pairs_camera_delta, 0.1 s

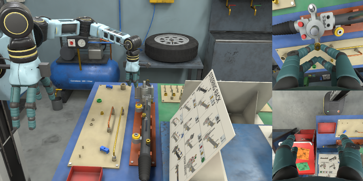R -252 45 647, 0 88 48, 6 -47 88, 112, tips 19 -66 131, 19 66 131, -19 66 131, -19 -66 131. L -17 -35 1352, 0 88 47, -21 46 -86, 9, tips 18 12 130, 19 -13 131, -19 -5 128, -19 5 128. Base. Camera 757, 0 -88 -47

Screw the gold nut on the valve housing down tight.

R: position x=+0 y=+0 z=+0 | L: position x=+5 y=-5 z=+9 rotation rx=+0.0 ry=+29.5 rz=+15.9 grip=-9 thumb thumb_x=+0 thumb_y=-17 thumb_z=-8 index index_x=+0 index_y=+24 index_z=-12 middle middle_x=+0 middle_y=+16 middle_z=-9 ring ring_x=+0 ring_y=-16 ring_z=-9
